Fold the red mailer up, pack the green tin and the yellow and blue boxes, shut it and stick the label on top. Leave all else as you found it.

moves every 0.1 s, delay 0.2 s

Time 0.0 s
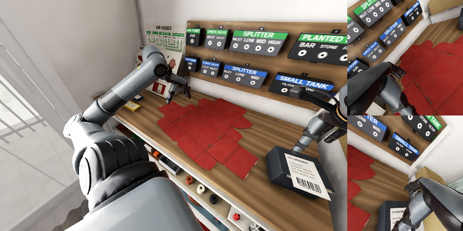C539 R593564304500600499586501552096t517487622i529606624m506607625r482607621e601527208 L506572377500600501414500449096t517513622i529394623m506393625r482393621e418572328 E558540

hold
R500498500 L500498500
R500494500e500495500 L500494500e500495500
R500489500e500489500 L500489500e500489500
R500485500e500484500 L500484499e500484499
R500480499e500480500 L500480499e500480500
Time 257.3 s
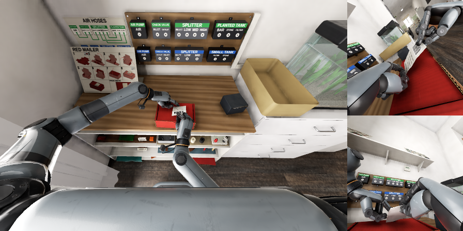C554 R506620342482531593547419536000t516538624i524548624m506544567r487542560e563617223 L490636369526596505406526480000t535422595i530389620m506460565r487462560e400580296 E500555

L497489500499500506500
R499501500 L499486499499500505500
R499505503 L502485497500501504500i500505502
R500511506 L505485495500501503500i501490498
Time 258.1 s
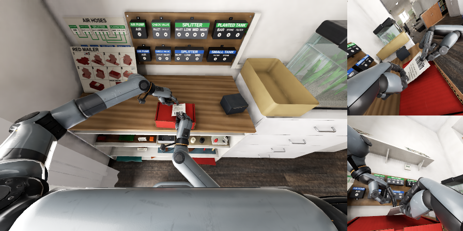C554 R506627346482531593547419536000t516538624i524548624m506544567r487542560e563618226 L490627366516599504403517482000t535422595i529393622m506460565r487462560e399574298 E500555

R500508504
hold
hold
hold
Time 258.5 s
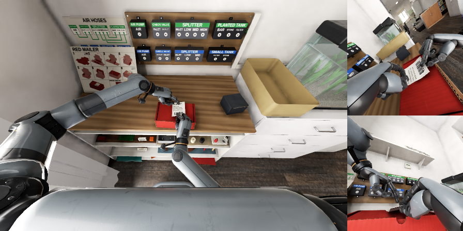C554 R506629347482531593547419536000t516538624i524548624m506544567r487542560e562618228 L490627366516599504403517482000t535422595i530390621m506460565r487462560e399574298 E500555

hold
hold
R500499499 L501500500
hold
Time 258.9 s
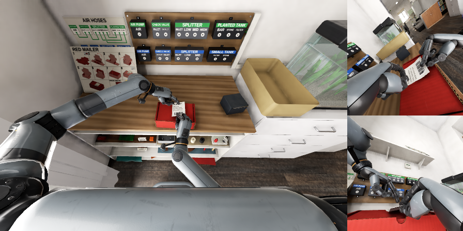C554 R506629347482531593547419536000t516538624i524548624m506544567r487542560e562618228 L490627366516599504403517482000t535422595i530390621m506460565r487462560e399574298 E500555

R500500499
hold
hold
R500500498500501500500
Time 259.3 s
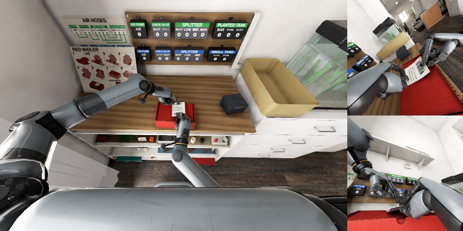C554 R506629347482531593547419536000t516538624i524548624m506544567r487542560e562618228 L490627366516599504403517482000t535422595i530390621m506460565r487462560e399574298 E500555

R501500496500502500500
R501500494500503500500 L500500500
R501500495500503500500
R500500497
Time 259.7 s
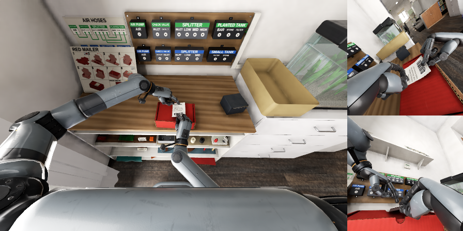C554 R506629345484531594548419535000t516538624i524548624m506544567r487542560e561618226 L490627366516599504403517482000t535422595i530390621m506460565r487462560e399574298 E500555

hold
hold
hold
L500511500
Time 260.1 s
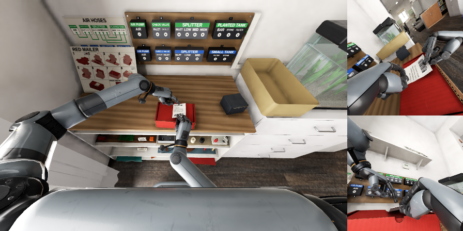C554 R506629344486531594548419534000t516538624i524548624m506544567r487542560e561618226 L490627367516599504403517482000t535422595i530390621m506460565r487462560e399574298 E500555

L500521500
L499520499
L498514499
L497511499e500501499
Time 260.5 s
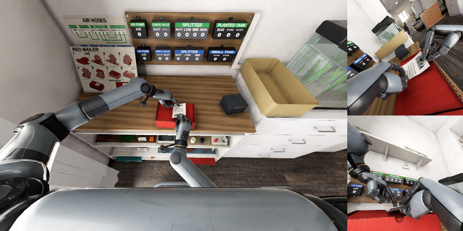C554 R506629344486531594548419534000t516538624i524548624m506544567r487542560e561618226 L490634366516599504403517482000t535422595i530389621m506460565r487462560e400577297 E500555

Rm500500501r500499500 L496513499
Rt504509497i500498499 L497512499i500505502
Rt504508498m500500499r500500499
Rt504509497
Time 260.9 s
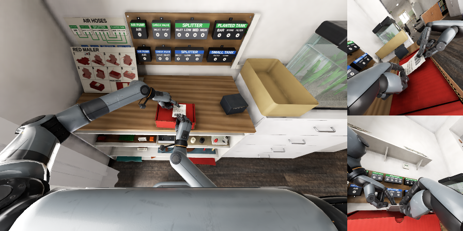C554 R506629345486531594548419534000t516538624i524548624m506544567r487541560e561618227 L489636367519598505404520482000t535422595i530383618m506460565r487462560e400578297 E500555

R501500500t503508498 L500507500i499509503
Ri500499500 L502500500i499510504
Rt504509497i500498499 L503492499
Rt503508497 L502490494i499509503
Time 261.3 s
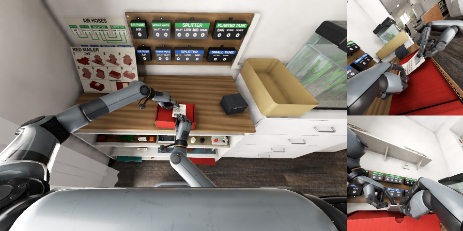C554 R506629345486531594548419534000t516538624i524548624m506544566r487542559e561618226 L490635367519598504404520482000t535422595i530385618m506460565r487462560e400578297 E500555

Rt503507498i500498499m500500501 L500491488i499508503
Rr500500501 L499494481i500501500
Rt503507498 L499497478i500497499
L500503484i501495498
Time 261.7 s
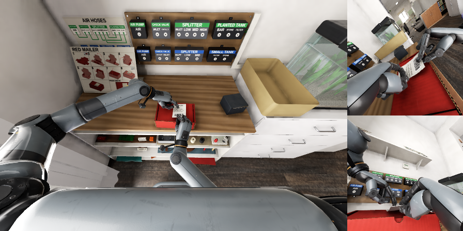C554 R506629344486531594548419534000t516538624i524548624m506544567r487542559e561618226 L490632361516599504403517482000t535422595i529395622m506460565r487462560e396575295 E500555

L499508493
L498511498
R500500501 L497513499
Rt503508498 L496515499i500502501
